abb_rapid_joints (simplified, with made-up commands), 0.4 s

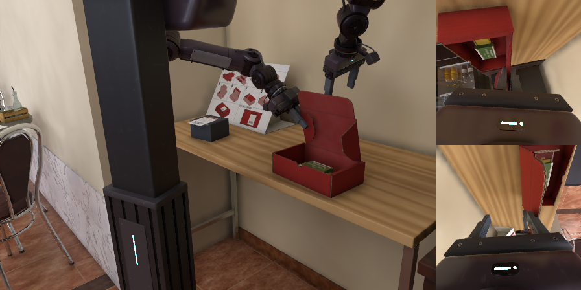R joints 32 88 -58 126 -43 -17 53, 405 -296 258, 37 19 -91, -85 47 -24, 80. L joints 39 2 -65 57 -53 -3 -8, 414 -197 144, -15 -75 -64, 88 -40 26, 6. Torso joints 933. Base. Camera -666 -568 481, 79 52 -33, 53 -85 -6
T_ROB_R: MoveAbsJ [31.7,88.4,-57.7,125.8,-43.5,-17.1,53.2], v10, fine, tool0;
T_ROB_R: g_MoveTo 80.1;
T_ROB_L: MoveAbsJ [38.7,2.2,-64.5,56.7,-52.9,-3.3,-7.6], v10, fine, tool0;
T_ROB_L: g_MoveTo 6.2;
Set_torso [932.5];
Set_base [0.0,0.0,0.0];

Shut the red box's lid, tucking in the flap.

T_ROB_R: MoveAbsJ [32.0,87.5,-57.5,124.3,-45.9,-14.3,53.1], v20, fine, tool0;
T_ROB_L: MoveAbsJ [38.5,2.2,-64.7,56.5,-52.5,-3.7,-7.4], v10, fine, tool0;
T_ROB_L: g_MoveTo 0.0;
Set_base [0.1,0.0,0.0];
